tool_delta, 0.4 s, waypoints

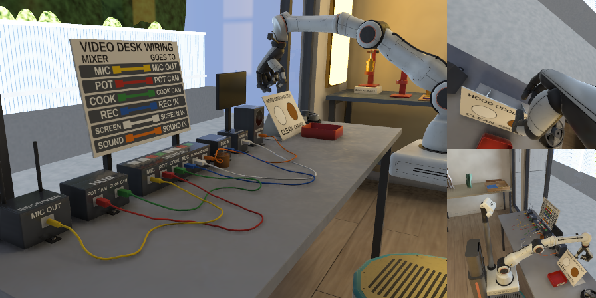R 234 183 1779, 32 91 -27, -70 41 58, 15, tips 24 41 155, 24 93 157, 9 62 105, -14 57 94, -30 55 85. Base. Camera 372, 0 25 97, 100 0 0

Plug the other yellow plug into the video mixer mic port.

R506493544500500500501i500500500m500501500l499500500 B500500500
